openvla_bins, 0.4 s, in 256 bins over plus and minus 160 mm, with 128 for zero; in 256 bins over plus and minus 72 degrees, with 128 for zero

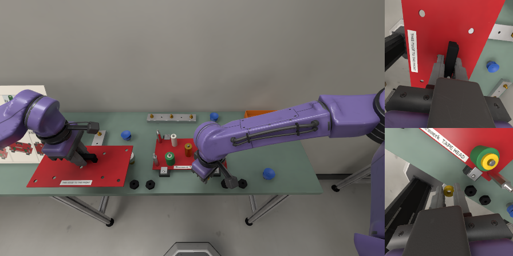R 46 158 581, -1 62 78, 70 -55 45, 20. L -339 93 545, 0 62 78, -1 -78 62, 20. Base. Head 0 52. Camera 637, 0 -62 -78

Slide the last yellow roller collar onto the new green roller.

87 89 120 128 128 128 1 128 128 128 128 128 128 1 128 128 128 128 128
